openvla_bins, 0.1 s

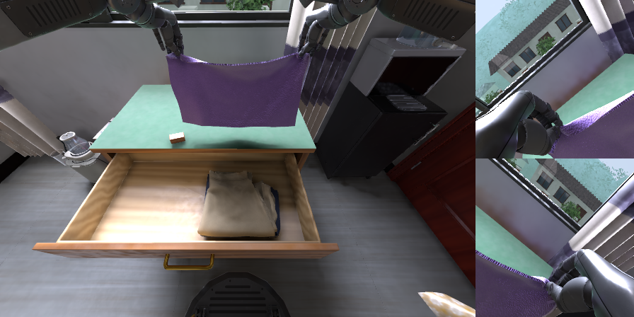R 202 -320 486, -3 39 92, -9 -92 39, 0, tips 21 51 120, 21 63 127, 4 48 122, -12 49 122, -27 52 109. L -185 -322 487, 3 39 92, -11 92 -39, 0, tips 14 -50 120, 22 -60 126, 3 -56 125, -13 -51 121, -28 -53 109. Base. Head 0 39. Camera 632, 0 -65 -76

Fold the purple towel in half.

128 128 128 128 128 128 0 128 128 128 128 128 128 128 128 128 128 128 128 128 128 128 128 128 128 128 128 128 0 128 128 128 128 128 128 128 128 128 128 128 128 128 128 128 128 119 128 128 128
